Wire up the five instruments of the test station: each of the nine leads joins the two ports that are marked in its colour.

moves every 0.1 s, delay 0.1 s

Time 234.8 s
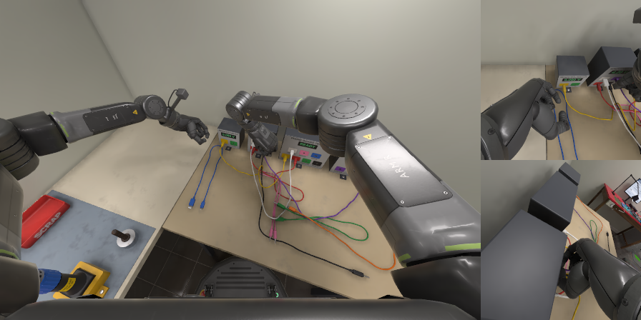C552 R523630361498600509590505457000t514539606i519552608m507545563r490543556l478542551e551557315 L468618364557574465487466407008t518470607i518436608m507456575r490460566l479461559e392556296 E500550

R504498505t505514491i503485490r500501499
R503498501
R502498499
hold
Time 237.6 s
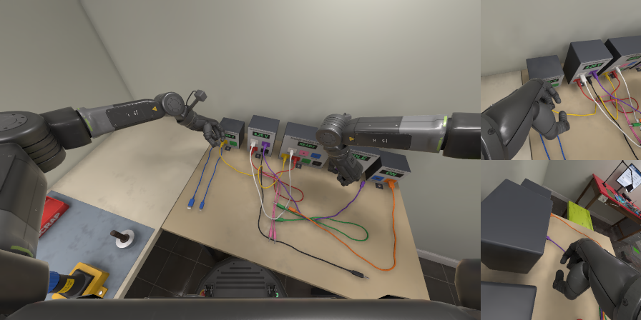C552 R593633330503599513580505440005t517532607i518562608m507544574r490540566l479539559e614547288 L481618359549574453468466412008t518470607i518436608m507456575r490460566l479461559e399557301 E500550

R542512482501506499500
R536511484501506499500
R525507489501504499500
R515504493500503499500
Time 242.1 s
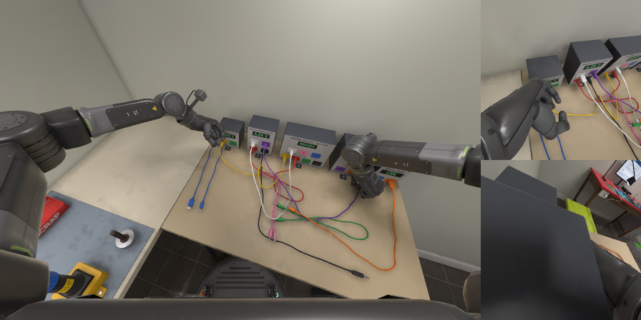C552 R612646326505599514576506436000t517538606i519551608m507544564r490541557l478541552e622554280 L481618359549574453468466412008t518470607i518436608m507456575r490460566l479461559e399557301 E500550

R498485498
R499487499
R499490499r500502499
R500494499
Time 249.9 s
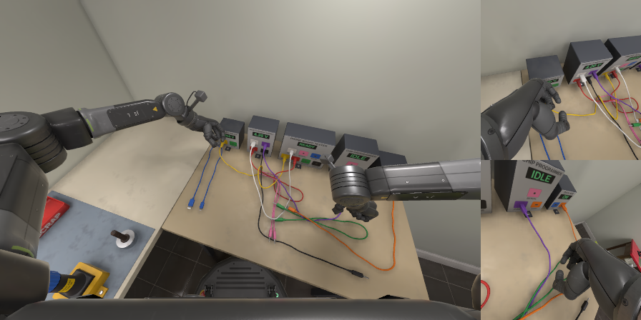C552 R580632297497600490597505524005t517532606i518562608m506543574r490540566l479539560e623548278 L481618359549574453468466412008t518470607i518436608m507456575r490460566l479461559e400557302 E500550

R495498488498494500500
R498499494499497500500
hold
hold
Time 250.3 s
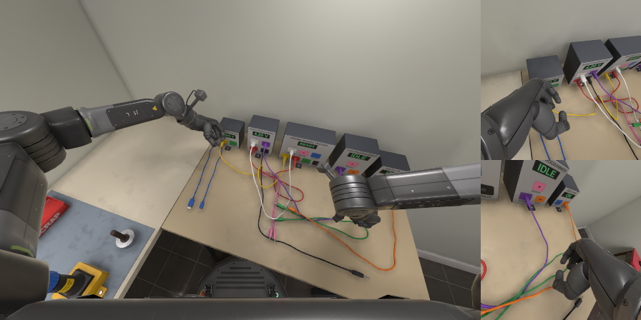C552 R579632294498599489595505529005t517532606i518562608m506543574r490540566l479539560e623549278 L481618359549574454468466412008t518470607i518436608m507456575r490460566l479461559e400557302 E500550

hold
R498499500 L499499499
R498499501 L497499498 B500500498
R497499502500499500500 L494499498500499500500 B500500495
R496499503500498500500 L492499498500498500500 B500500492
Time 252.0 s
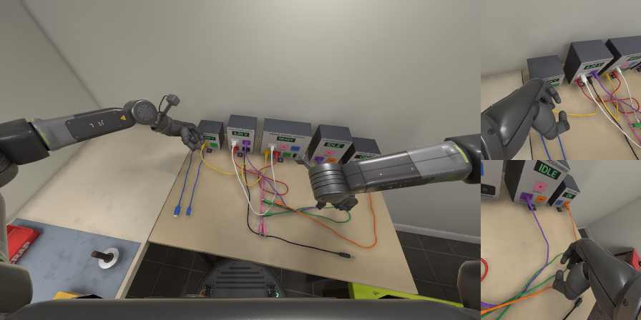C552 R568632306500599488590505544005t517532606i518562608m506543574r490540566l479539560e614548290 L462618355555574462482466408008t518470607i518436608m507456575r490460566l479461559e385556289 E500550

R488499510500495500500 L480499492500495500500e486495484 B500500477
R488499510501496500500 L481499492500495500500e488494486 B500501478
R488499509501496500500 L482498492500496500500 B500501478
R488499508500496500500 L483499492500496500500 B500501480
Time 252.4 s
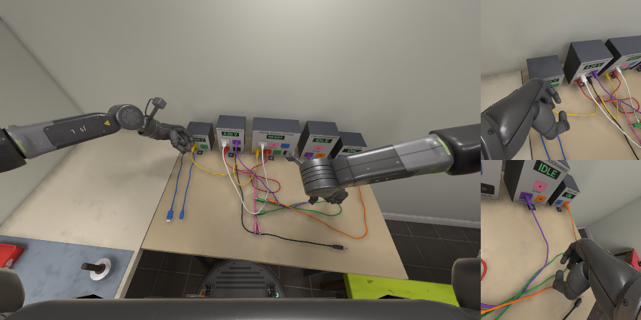C552 R562632311501599489586505550005t517532606i518562608m506543574r490540566l479539560e608548294 L453618351558574466489466407008t518470607i518436608m507456575r490460566l479461559e378554282 E500550

R490499507500496500500 L485498492500496500500 B500500481
R491499506500497501500 L487498493500497500500 B500500483
R492499505500497501500 L488499493500497500500 B500500485
R494499504500497500500 L490499494 B500501488
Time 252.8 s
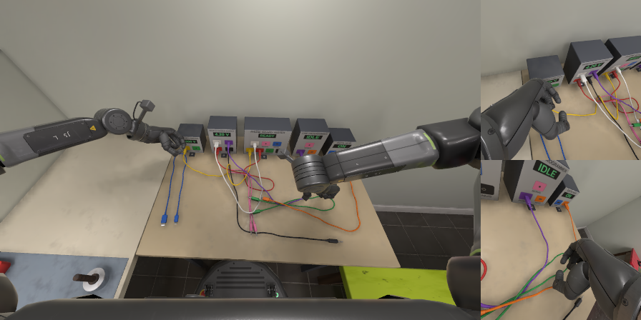C552 R558632314501599488584505555005t517532606i518562608m506543574r490540566l479539560e605547297 L447618349560574469494466406008t518470607i518436608m507456575r490460566l479461559e375553277 E500550

R495499503 L492499495500498500500 B500501490
R495499502501498500500 L494499496 B500500492
R497500501 L496499497500499500500 B500500494
R500500500
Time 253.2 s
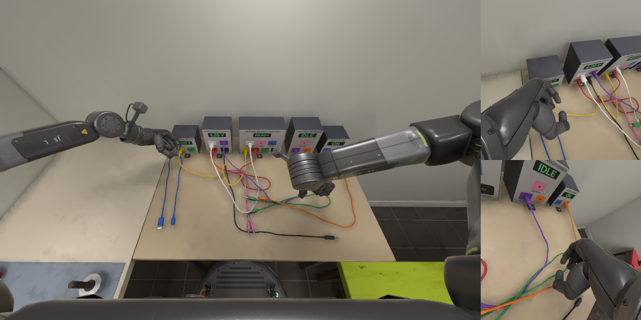C552 R556632316502599489582505558005t517532606i518562608m506543574r490540566l479539560e603547299 L443618347561574471496466406008t518470607i518436608m507456575r490460566l479461559e373553274 E500550

Re498496501
L500499499
L500499499
hold
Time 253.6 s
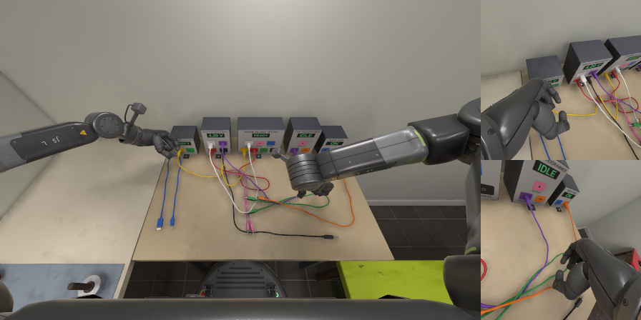C552 R555632316502599489582505558005t517532606i518562608m506543574r490540566l479539560e603547299 L443619347561574471496466406008t518470607i518436608m507456575r490460566l479461559e373554273 E500550

hold
R500501496500497500500
R500504493500494500500
R499507489500490500500
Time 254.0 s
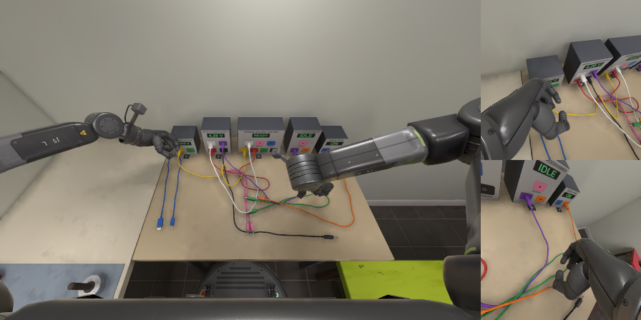C552 R555633315502599489580505560005t517532606i518562608m506543574r490540566l479539560e603547299 L443619347561574471496466406008t518470607i518436608m507456575r490460566l479461559e373554273 E500550

R499509486500487500500
R499509485500486500500
R499510485500485500500
R498510485500486501500
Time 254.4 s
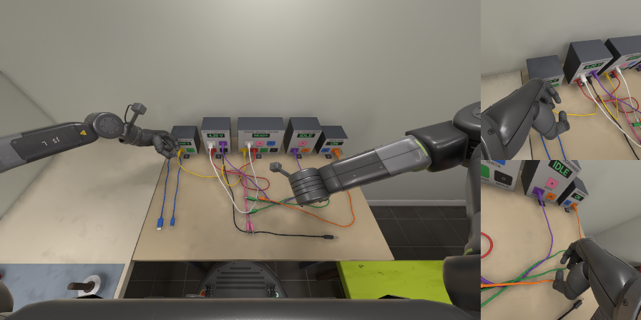C552 R555637310505599489568505574005t517532606i518562608m506543574r490540566l479539560e603549299 L443619347561574471496466406008t518470607i518436608m507456575r490460566l479461559e373554273 E500550

R498512486500487501500e505513496
R500516489500490500500e506520495
R501519493500493500500e503521496
R501516497500497500500e499513500
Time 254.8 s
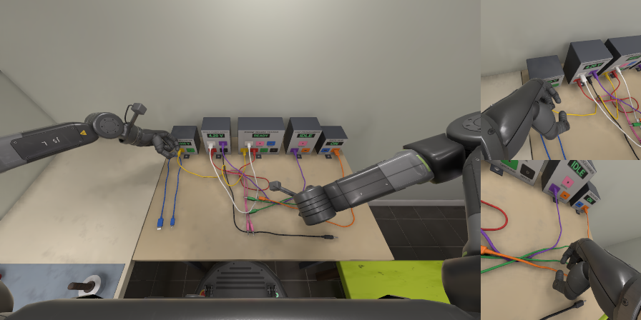C552 R554643305506599490554505584005t517532606i518562608m506543574r490540566l479539560e605556297 L443619347561574471496466406008t518470607i518436608m507456575r490460566l479461559e373554274 E500550

R500510499
R500505499
R500501499
hold
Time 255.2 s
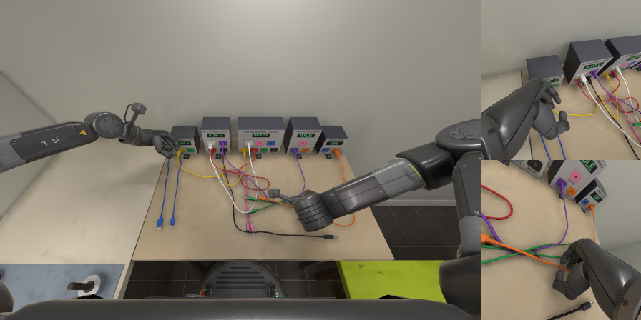C552 R554647305506599490553505585005t517532606i518562608m506543574r490540566l479539560e605558298 L443618347561574471496466406008t518470607i518436608m507456575r490460566l479461559e373554273 E500550

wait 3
R501500499i500499500
hold
hold
R501500499
Ri500499500
Rt500503500i500497500
Rt500505500i500495500
Ri501495500
Ri501495500
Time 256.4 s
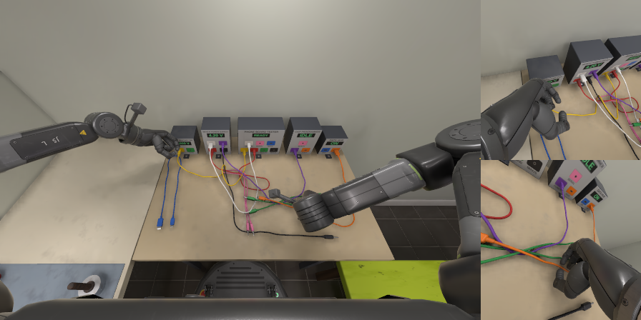C552 R554647305506599490553505585000t517536607i518558608m506543574r490540566l479539560e605558298 L443619347561574471496466406008t518470607i518436608m507456575r490460566l479461559e373554273 E500550

Ri501495500
Rt500501500i500495500
Rt500502500i500495499
Rt500503500i501495499
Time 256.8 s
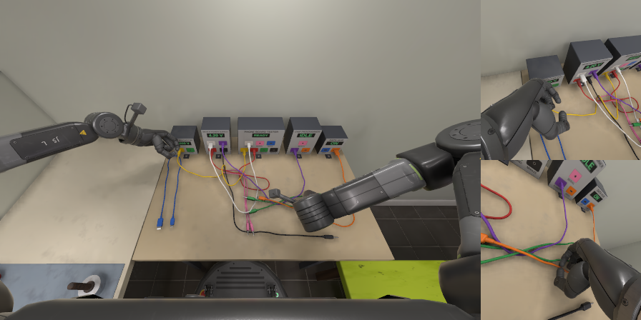C552 R554647305506599490553505585000t517538607i519554608m506543574r490540566l479539560e605558298 L443619347561574471496466406008t518470607i518436608m507456575r490460566l479461559e373554273 E500550

Rt500504500i501495499
Rt500505499i501495498
Rt500505499i500499499
Rt500505496i501494496m500500499r500500499l500500499
Rt501510493i502488492m500500497r500500497l500500497
R501497500t502514490i503484489
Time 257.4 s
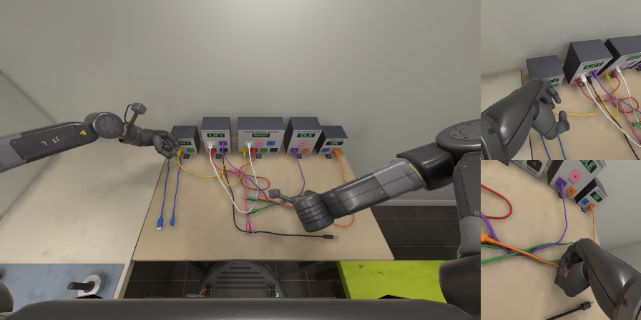C552 R554647305506599490553505585000t518539607i519554609m506543574r490540565l479539559e605558298 L443619347561574471496466406008t518470607i518436608m507456575r490460566l479461559e373554274 E500550

R501493500i503485490m500500497r500500497l501500497
R502486500m500500497r500500497
R503481499m500500497l501501498
R503481499m500500497r500500497l500500498
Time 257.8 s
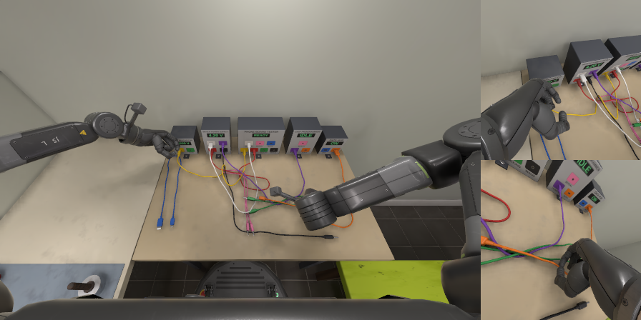C552 R555642305506599490553505585000t518539607i519553608m506544569r490540561l479540555e607554296 L443619347561574471496466406008t518470607i518436608m507456575r490460566l479461559e373554273 E500550

R502486499m500500497l500500498
R501492499m500500497r500501497l500500498
Rm500500497l500501498
R501499500m500500497r500501498
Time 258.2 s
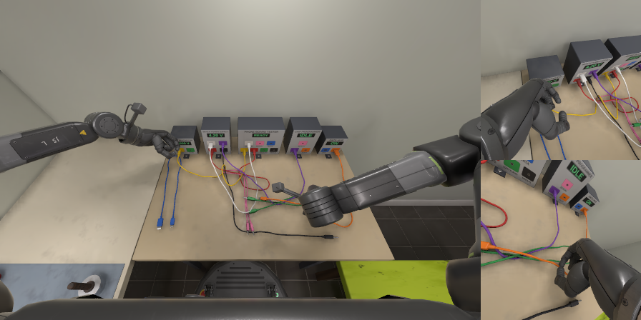C552 R555638305506599490553505585000t518539607i519553608m506544565r490541558l479540553e608552295 L443618347561574471496466406008t518470607i518436608m507456575r490460566l479461559e373554273 E500550

Rm500501498r500501498l500501499
Rl500501499
R501495500500502500500m500501499r499501499
R502489501501505501500r499502499
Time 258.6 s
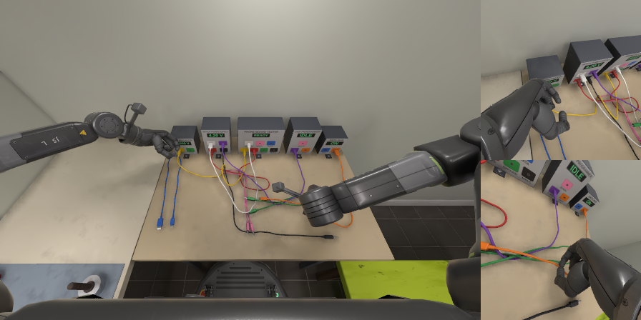C552 R555638305506599490553505585000t518539607i519553608m506545563r490542556l478541551e608552295 L443618347561574471496466406008t518470607i518436608m507456575r490460566l479461559e373554273 E500550

R502481503502509502500
R502475504502512502500
R502476505502514503500
R502481506502515503500
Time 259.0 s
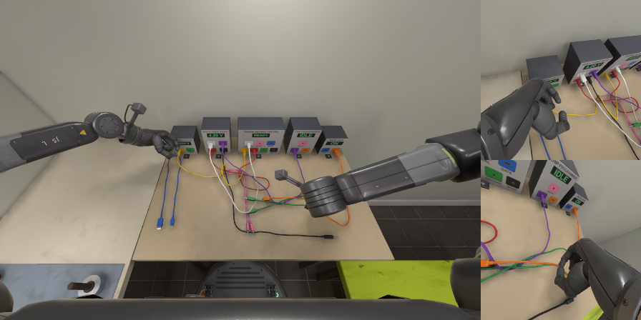C552 R556629307501600492566505575000t517539607i519553608m506545562r490543556l478542551e610548294 L443618347561574471496466406008t518470607i518436608m507456575r490460566l479461559e373554273 E500550

R503487506502515502500
R502492505502515502500
R502497504502515502500
R502501504503515501500
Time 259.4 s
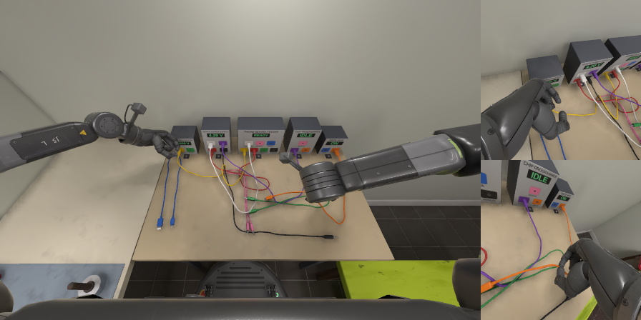C552 R556625309497600495579506561000t517539607i519553608m506545562r490543556l478542551e610547293 L443619347561574471496466406008t518470607i518436608m507456575r490460566l479461559e373554273 E500550

R502502504503515501500
R502502504503515501500
R503504504502515501500
R503510503502515501500e496507504
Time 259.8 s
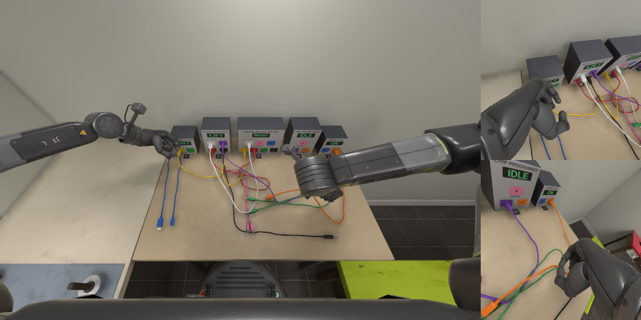C552 R557626312495600500591505542000t517539607i519553608m506545562r490543556l478542551e608549295 L443619347561574471496466406008t518470607i518436608m507456575r490460566l479461559e373554273 E500550

R504522499501513501500e493511505
R504531497499510500500e493518505
R504532495498506500500
R504527495498502500500
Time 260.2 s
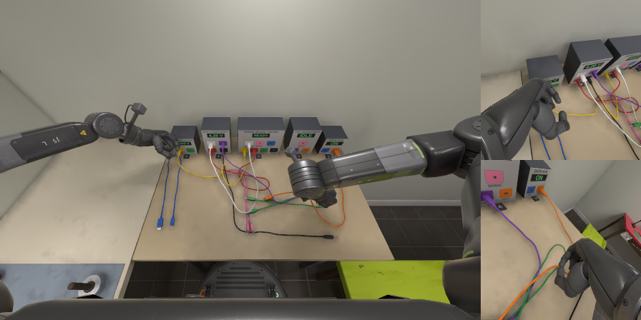C552 R558638311495600500597505525000t517539607i519553608m506545562r490543556l478542551e606557297 L443619347561574471496466406008t518470607i518436608m507456575r490460566l479461559e373554273 E500550

R503519496
R502511497499500500500
R501504498
hold
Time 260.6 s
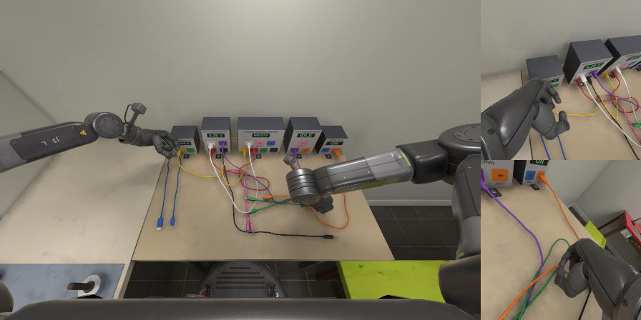C552 R559644310495600498597506524000t517539607i519553608m506545562r490543556l478542551e605560297 L443619347561574471496466406008t518470607i518436608m507456575r490460566l479461559e373554273 E500550

hold
R499493500
R496486502500499500500
R491473504500498500500
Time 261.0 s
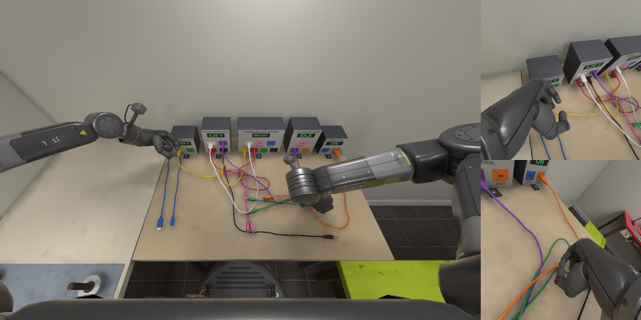C552 R559643310495600498597506525000t517539607i519553608m506545562r490543556l478542551e605560297 L443619347561574471496466406008t518470607i518436608m507456575r490460566l479461559e373554273 E500550

R486463505500497500500
R484456506501497500500e491474507
R483455507501497500500e488464508
R485454510501497500500e487460506
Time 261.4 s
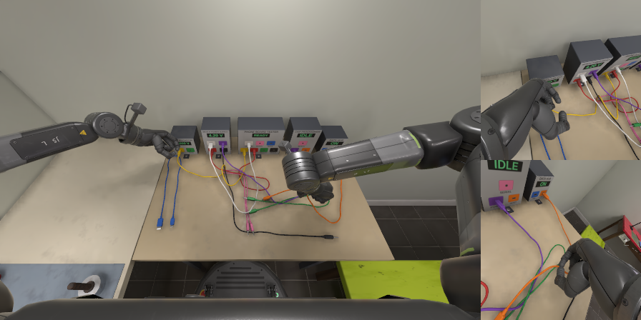C552 R553627313495600499596505529000t517539607i519553608m506545562r490543556l478542551e603552299 L443619347561574471496466406008t518470607i518436608m507456575r490460566l479461559e373554273 E500550

R488455514502496501500e489455502 Le500501501
R494462521504497501500e494465497
R498470529505498502500e501475494
R503486530504499502500e503492496
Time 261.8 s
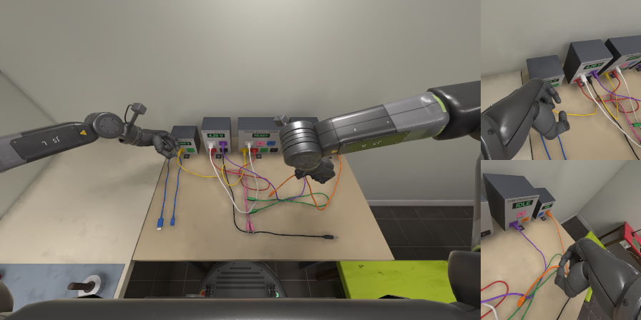C552 R548609323493600504594505534000t517539607i519553608m506545562r490543556l478542551e599533300 L443619348561574471496466406008t518470607i518436608m507456575r490460566l479461559e373553274 E500550

R506499527504499501500
R506503520503500501500
R504504511502500501500
R502501504
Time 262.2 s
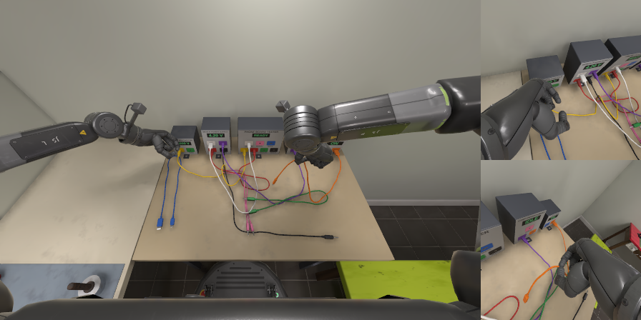C552 R550609331492599507594505534000t517539607i519552608m506545562r490543556l478542551e600534299 L443619347561574471496466406008t518470607i518436608m507456575r490460566l479461559e373553273 E500550

R501500500
R501499499501500500500
hold
hold
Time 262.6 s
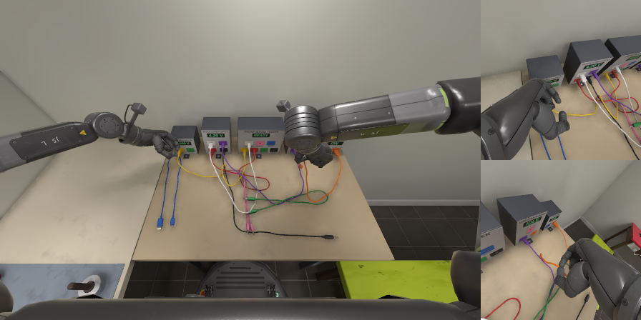C552 R550610332492599508594505534000t517539607i519552608m506545562r490543556l478542551e600534299 L443619347561574471496466406008t518470607i518436608m507456575r490460566l479461559e373553273 E500550

hold
hold
hold
R505500499
R510500498500499500500
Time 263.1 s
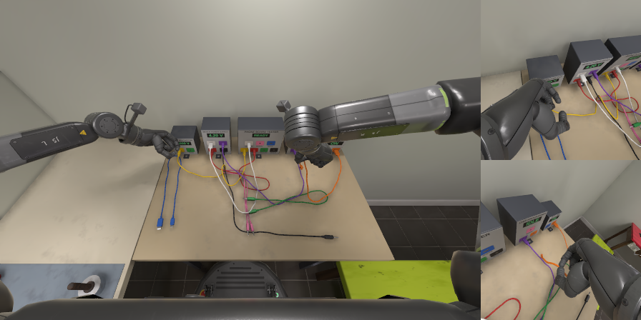C552 R550610332492599508594505534000t517539607i519552608m506545562r490543556l478542551e601534298 L443619347561574471496466406008t518470607i518436608m507456575r490460566l479461559e373553273 E500550

R518500497500498500500
R526500497500497500500
R531501497500497500500
R532503496500497500500
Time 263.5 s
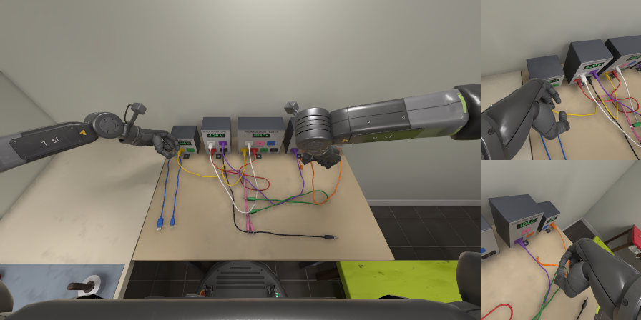C552 R557610332492599508593505537000t517539607i519552608m506545562r490543556l478542551e606535294 L443619347561574471496466406008t518470607i518436608m507456575r490460566l479461559e373553273 E500550

R530506495500498500500
R528509493500498500500
R523514490
R520520487e514509485
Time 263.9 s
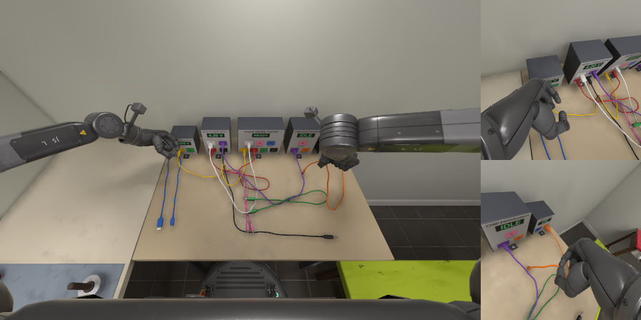C552 R570613330491599507591505541000t517539607i519552608m506545562r490543556l478542551e618538283 L443619347561574471496466406008t518470607i518436608m507456575r490460566l479461559e373553273 E500550

R516522485500501500500e510510489
R513522484e511516489 Le500499500
R511522482500502500500e511522488
R512523481500503500500e509519489
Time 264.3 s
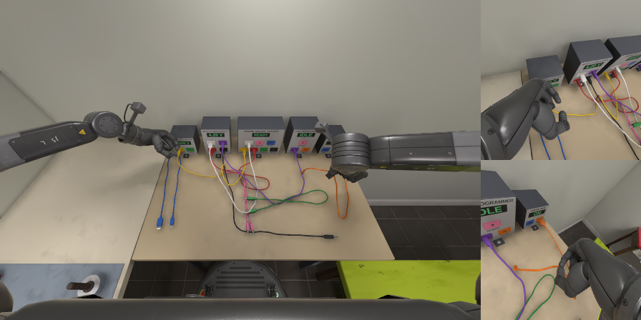C552 R577623323491599507592505540000t517539607i519552608m506545562r490543556l478542551e623545278 L443618347561574471496466406008t518470607i518436608m507456575r490460566l479461559e373553273 E500550

R511523482501503500500
R510523481501502500500e506516490
R509523481500503500500e508519488
R509523481500504500500
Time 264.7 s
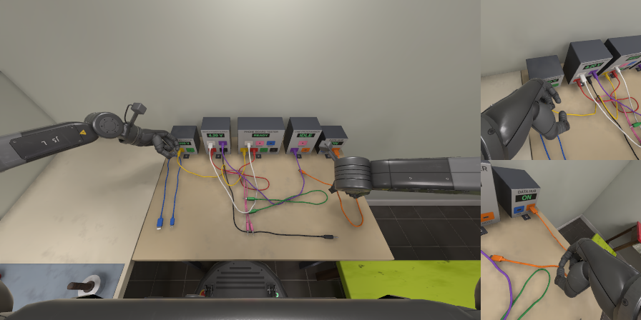C552 R581633316491599508593505536000t517539607i519552608m506545562r490543556l478542551e626552273 L443619347561574471496466406008t518470607i518436608m507456575r490460566l479461559e373553274 E500550

R507521483500503500500
R506518485500503500500
R504512489
R503507493
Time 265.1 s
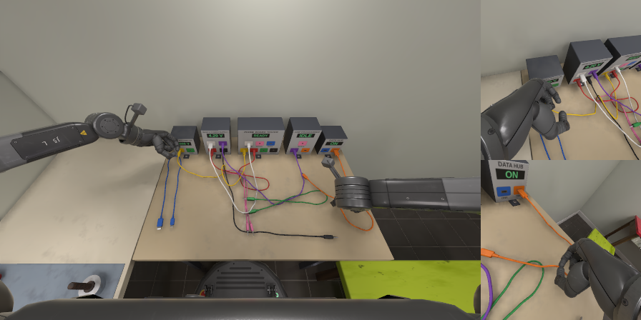C552 R584642310492599509595505532000t517539607i519552608m506545562r490543556l478542551e627556271 L443619347561574471496466406008t518470607i518436608m507456575r490460566l479461559e373553274 E500550

hold
R500500499
hold
hold
Rt502514491
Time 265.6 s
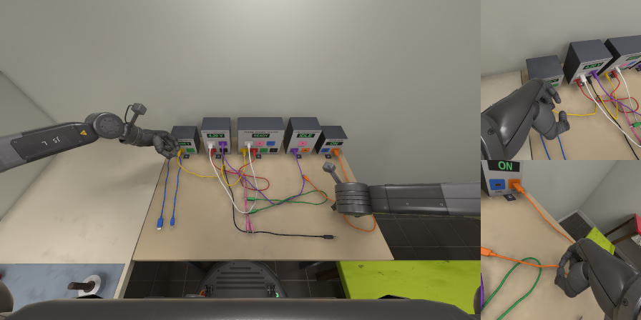C552 R584643308492599509595505531000t517539607i519552608m506545562r490543556l478542551e627557271 L443619347561574471496466406008t518470607i518436608m507456575r490460566l479461559e373553274 E500550

Rt501508494i502493494m500500502r500499502l500500501
Rt500494498i499507498m500499507r500499503l501498505
Rt499485500i497517499r500498508
Rt498483502i496518500m500498508r500499505l501498506
R500499500500501500500m500500506
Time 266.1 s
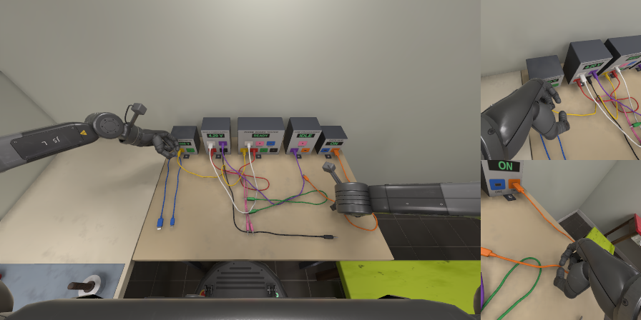C552 R584643308492599509595505531009t517530606i518564607m506544569r490541562l479540556e627557271 L443619347561574471496466406008t518470607i518436608m507456575r490460566l479461559e373553274 E500550

Rt500496500i500504500r500500502
Rr500500502l500500502
Rr500500502l500500501
hold
Rr500499501
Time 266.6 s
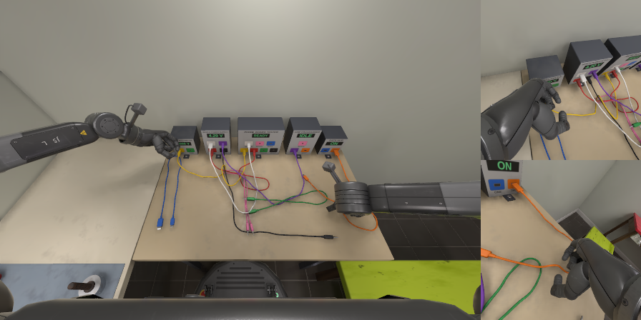C552 R584643309492599509595505531019t517523607i517571607m506544574r490540566l478539560e627557272 L443619347561574471496466406008t518470607i518436608m507456575r490460566l479461559e373553274 E500550

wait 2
R500496500
R500492500
R498485503500499500500
R496481506501498500500
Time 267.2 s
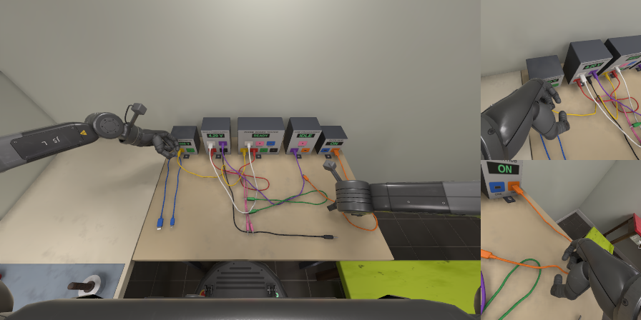C552 R584640309492599509595505531019t517523607i517571607m506544574r490540566l478539560e628555271 L443619347561574471496466406008t518470607i518436608m507456575r490460566l479461559e373553274 E500550

R493480510502496501500
R490482514503494501500
R488486516503493501500
R487489516503493501500
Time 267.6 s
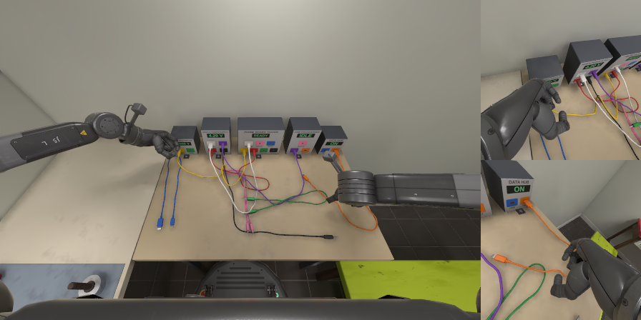C552 R581633314490599511593505537019t517523607i517571607m506544574r490540566l478539560e628553271 L443619347561574471496466406008t518470607i518436608m507456575r490460566l479461559e373553274 E500550

R491492512503495501500
R494495508502497501500
R497497503501498501500
hold
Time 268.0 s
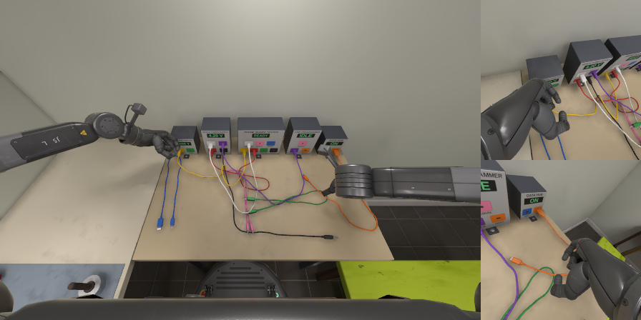C552 R577631319488598513590505544019t517523607i517571607m506544574r490540566l478539560e626552273 L443619347561574471496466406008t518470607i518436608m507456575r490460566l479461559e373553274 E500550

hold
hold
R498502503t500505500i500495501 L506499496500498500500
R496505508500499500500i500490501 L513499492500496500500
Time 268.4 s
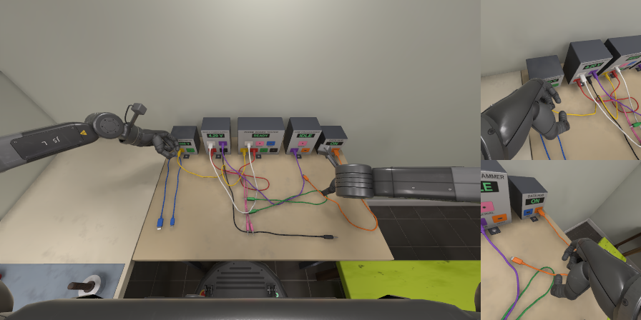C552 R577631319488598513590505544019t517523607i517571607m506544574r490540566l478539559e626552273 L443619347561574471497466406008t518470607i518436608m507456575r490460566l479461559e373553274 E500550

R491509514499497499500i500495500e488500519 L524500487500493500500
R488513519498496499500i500495500e484501524 L532500482500490500500
R486514521498497499500t500501500i500497500e483502525 L535498481500489500500
R488513519499497500500t500502500 L532498482500490500500
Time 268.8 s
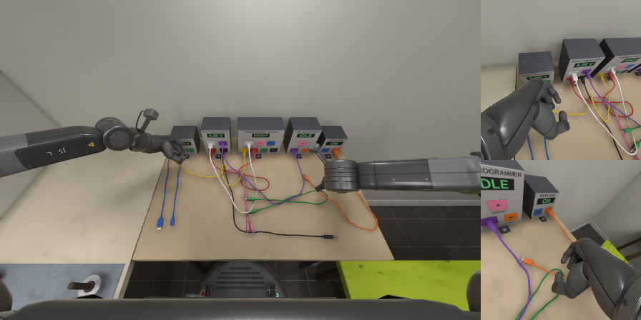C552 R572636326488599511588505548010t517528607i518562608m506544574r490540566l478539560e620553282 L455619341564574479509466406008t518470607i518436608m507456575r490460566l479461559e373551275 E500550

R491508513t500504500 L523499487500492500500
R494505508500498500500t500501499i500498499 L515500491500495500500
Rt501505498i501494497m500500498r500500498l501500498 L507499496
Rt500500499i500499499m500499500r500500501l501500500
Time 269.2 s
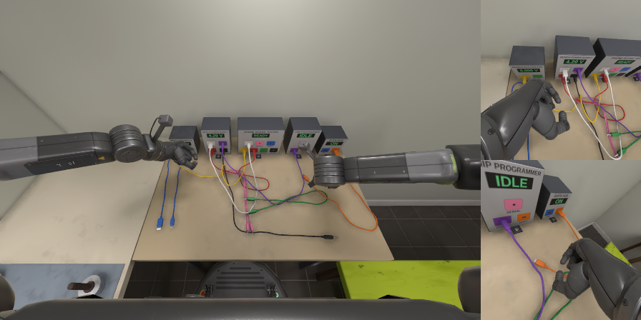C552 R569639330488599510586505550006t517531606i518560608m506544574r490540566l478539559e617554286 L462619337565574484516466407008t518470607i518436608m507456575r490460566l479461559e374551277 E500550

Rt500501501i500502501m500500501r500500501
Rt500500501l500500501
R500499500
R498502503500501500500
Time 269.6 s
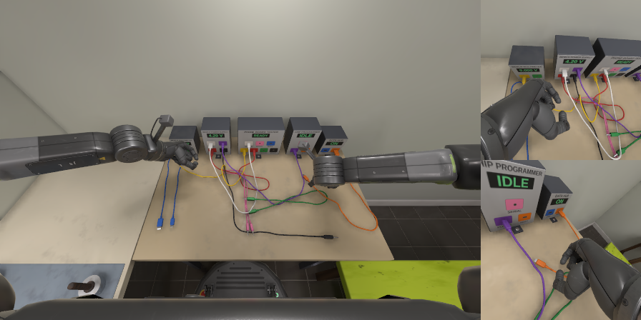C552 R569639330488599510586505550004t517533606i518561608m506544575r490540566l479539560e617554286 L463619337565574484516466407008t518470607i518436608m507456575r490460566l479461559e375551277 E500550

R496505505500502500500
R494510508500503500500
R493513509500503500500
R494514506500502500500
